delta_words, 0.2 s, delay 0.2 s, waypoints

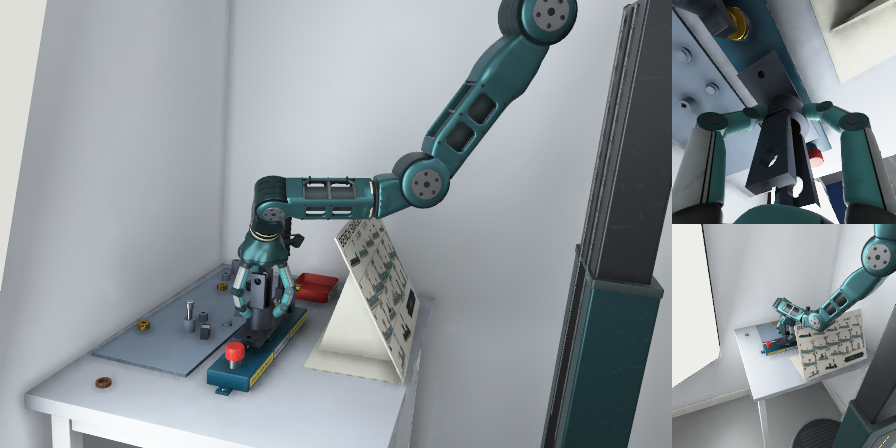R -112 465 1113, 0 100 -1, 29 -1 -96, 46, tips 0 -30 152, 28 16 152, -28 16 152. Base. Camera 563, 2 25 97, 100 -8 0

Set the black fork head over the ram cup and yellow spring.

R right 2 down 8 tipright 1 close 15t500526488i462482479m538483477
